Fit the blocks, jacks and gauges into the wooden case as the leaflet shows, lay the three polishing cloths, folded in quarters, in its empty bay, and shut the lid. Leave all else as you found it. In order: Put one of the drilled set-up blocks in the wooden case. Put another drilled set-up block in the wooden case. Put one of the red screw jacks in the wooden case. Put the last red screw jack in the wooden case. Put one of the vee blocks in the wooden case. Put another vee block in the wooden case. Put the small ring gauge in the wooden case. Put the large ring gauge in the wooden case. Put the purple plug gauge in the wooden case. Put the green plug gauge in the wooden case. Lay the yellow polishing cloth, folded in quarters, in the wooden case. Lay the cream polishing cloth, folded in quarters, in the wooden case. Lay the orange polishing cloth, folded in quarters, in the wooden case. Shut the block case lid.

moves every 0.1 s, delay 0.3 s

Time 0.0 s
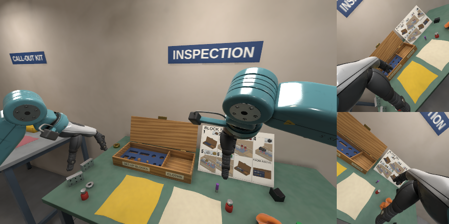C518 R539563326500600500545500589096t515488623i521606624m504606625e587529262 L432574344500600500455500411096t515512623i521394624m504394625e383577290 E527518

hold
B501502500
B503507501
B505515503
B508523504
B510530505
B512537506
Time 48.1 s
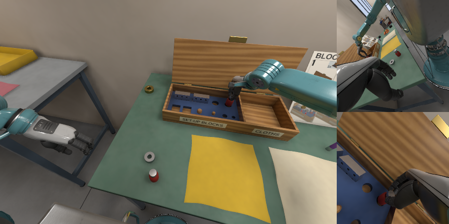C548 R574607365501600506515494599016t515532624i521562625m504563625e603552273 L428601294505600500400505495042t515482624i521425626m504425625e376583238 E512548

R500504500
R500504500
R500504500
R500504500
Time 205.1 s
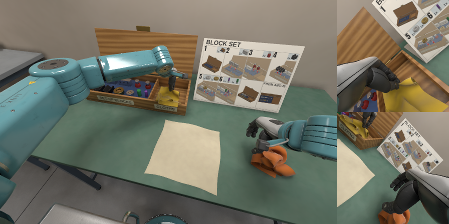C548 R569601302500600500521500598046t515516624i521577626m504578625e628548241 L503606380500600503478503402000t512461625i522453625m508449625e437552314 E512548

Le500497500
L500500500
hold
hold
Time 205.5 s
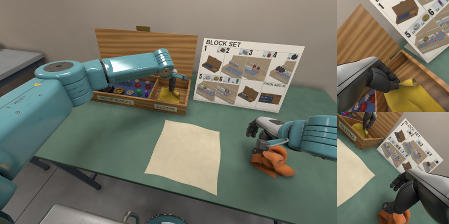C548 R569601302500600500521500598046t515516624i521577626m504578625e628548241 L503607381500600503478503402000t512461625i522453625m508449625e437552314 E512548

hold
L500501501500499499500
L500502502500497499500
L501505504500495500500
L502506506501493500500
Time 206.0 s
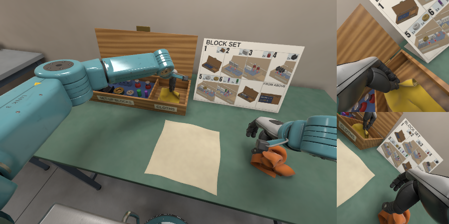C548 R569601302500600500521500598046t515516624i521577626m504578625e628548241 L504608381500600503478503402000t512461625i522453625m508449625e438552314 E512548

L502508507501492500500
L502509508501490500500
L502510508501490500500
L502510509501490500500
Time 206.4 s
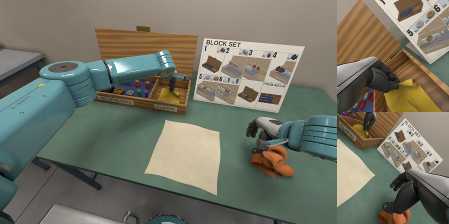C548 R569601302500600500521500598046t515516624i521577626m504578625e628548241 L504610383501600504486504401000t512461625i522453625m508449625e442553314 E512548

L502510509501489500500
L503510508501489500500
L503509509500489500500
L502509509500489500500
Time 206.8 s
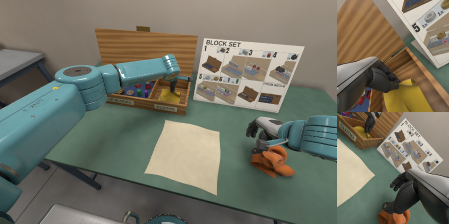C548 R569601302500600500521500598046t515516624i521577626m504578625e628548241 L505614387500600505501505400000t512461625i522453625m508449625e450556313 E512548

L502508508501491500500
L501506506501493500500
L501504503500495500500
L501503502500497500500
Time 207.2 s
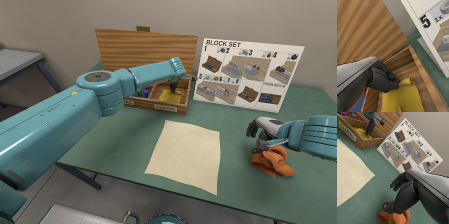C548 R569601302500600500521500598046t515516624i521577626m504578625e628548241 L506618391500600505517505402000t512461625i522453625m508449625e462558310 E512548

hold
L500501500501499501500
L499501500
hold
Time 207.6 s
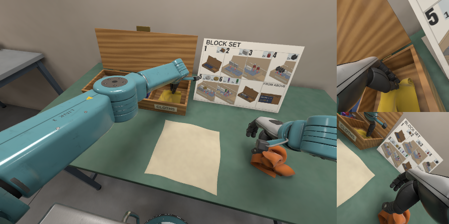C548 R569601302500600500521500598046t515516624i521577626m504578625e628548241 L506619392500600505523505403000t512461625i522453625m508449625e469558307 E512548

Lt507462480i496522488
Lt506473487i498512493m496505496
Lt504497497i499491501m496491500
Lt503514500i500480501m498485500
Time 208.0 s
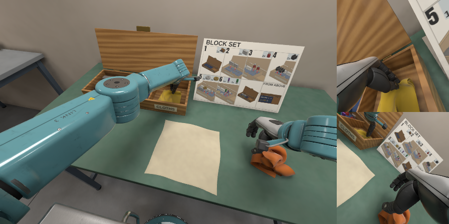C548 R569601302500600500521500598046t515516624i521577626m504578625e628548241 L506619392499600506524506403000t512461625i522453625m508449625e469558307 E512548

Lt504517500i501480501m499482501
Lt502518501i501483500
Lt501508500i500493499m499494500
Lt500502500i500498500m500499500
